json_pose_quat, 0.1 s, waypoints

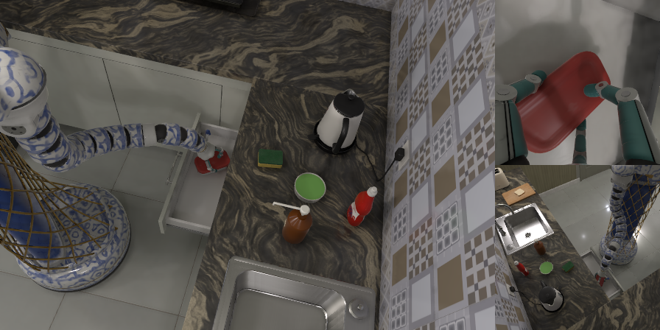R 758 -195 542, 46 -8 -88, 26 -94 23, 77, tips 0 -59 146, 17 10 141, -49 37 146. Camera 174 -1107 2254, 35 40 -85, 84 -54 9
{"arm": {"position": [0.758, -0.195, 0.542], "rotation": [0.081, 0.958, 0.156, 0.228], "gripper": 0.077, "thumb": [0.000, -0.059, 0.146], "index": [0.017, 0.010, 0.141], "middle": [-0.049, 0.037, 0.146]}}

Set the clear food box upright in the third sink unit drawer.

{"arm": {"position": [0.757, -0.195, 0.542], "rotation": [0.083, 0.958, 0.151, 0.231], "gripper": 0.062, "thumb": [0.000, -0.055, 0.146], "middle": [-0.044, 0.032, 0.146]}}
